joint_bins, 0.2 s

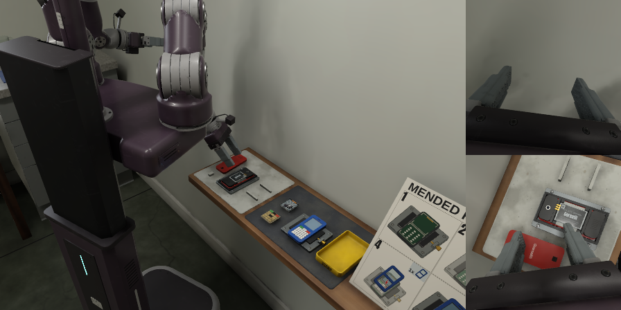R joints -32 47 51 84 -74 33 5, 336 -152 58, 12 -54 -83, -98 -20 -1, 60. L joints 35 -3 64 106 -59 -66 -152, 461 256 350, 90 -33 -29, -25 -93 26, 94. Torso joints 845. Base. Camera -582 -720 821, 70 43 -57, 52 -85 0

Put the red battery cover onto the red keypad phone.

122 116 151 125 79 132 141 163 128 128 128 128 128 128 128 255 128 128 128 128
